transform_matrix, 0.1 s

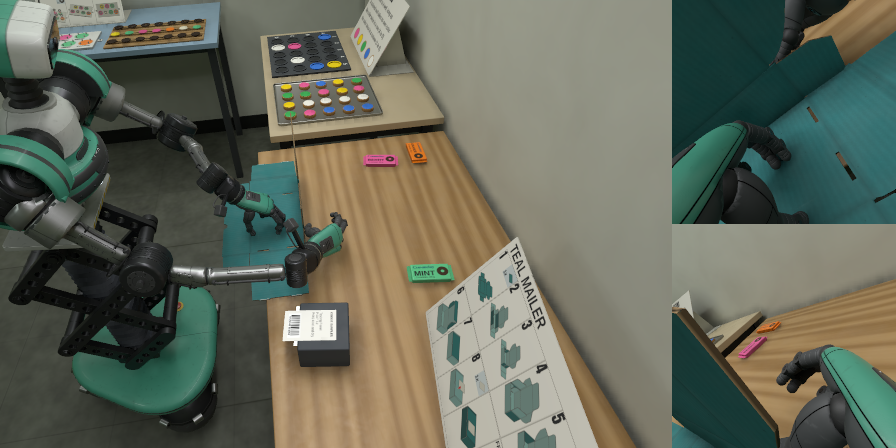R 652 -119 870, -9 92 -39, 99 14 10, 54, tips 14 12 124, 24 82 125, 6 82 126, -10 41 66, -22 39 59. L 495 -68 817, 1 0 -100, -100 1 -1, 54, tips 15 -12 125, 24 -82 125, 6 -81 125, -10 -40 66, -22 -39 60. Base. Camera 576 -974 1706, 10 71 -70, 99 -16 -3
right matrix: -0.146 0.985 -0.089 0.652 0.376 0.139 0.916 -0.119 0.915 0.100 -0.391 0.870; gripper: 0.054; thumb: 0.014 0.012 0.124; index: 0.024 0.082 0.125; middle: 0.006 0.082 0.126; ring: -0.010 0.041 0.066; little: -0.022 0.039 0.059
left matrix: -0.014 -1.000 0.013 0.495 -1.000 0.014 0.002 -0.068 -0.002 -0.013 -1.000 0.817; gripper: 0.054; thumb: 0.015 -0.012 0.125; index: 0.024 -0.082 0.125; middle: 0.006 -0.081 0.125; ring: -0.010 -0.040 0.066; little: -0.022 -0.039 0.060
base: 0.000 0.000 0.000

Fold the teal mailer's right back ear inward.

right matrix: -0.103 0.993 -0.059 0.653 0.492 0.102 0.865 -0.143 0.865 0.060 -0.499 0.859; gripper: 0.055; thumb: 0.016 0.012 0.124; index: 0.024 0.081 0.126; little: -0.021 0.039 0.059
left matrix: -0.014 -1.000 0.005 0.494 -1.000 0.014 0.010 -0.065 -0.010 -0.005 -1.000 0.804; gripper: 0.062; thumb: 0.014 -0.008 0.125; middle: 0.007 -0.086 0.127; little: -0.021 -0.039 0.060
